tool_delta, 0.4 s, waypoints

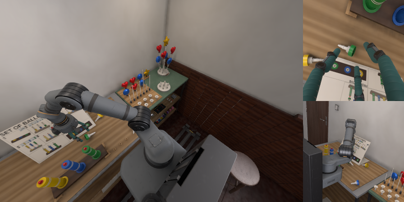R -504 719 273, 1 100 -1, 31 -1 -95, 76. Base. Camera 848, 0 78 63, 100 0 0

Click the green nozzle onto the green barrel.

R505471533501499497500 B500500500
